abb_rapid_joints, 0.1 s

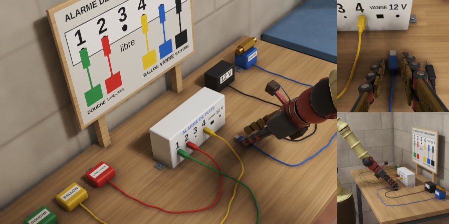R joints 22 -27 52 121 111 17 49, 491 -107 30, 68 2 -73, 3 -100 0, 30. Torso joints 88. Camera 24 617 803, 57 -54 -62, -74 -67 -9
MoveAbsJ [22.4,-27.2,51.9,121.4,111.4,17.2,49.4], vmax, fine, tool0;
g_MoveTo 29.7;
Set_torso [88.4];

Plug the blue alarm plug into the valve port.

MoveAbsJ [22.5,-26.8,52.0,121.4,111.4,17.4,49.5], vmax, fine, tool0;
g_MoveTo 0.0;
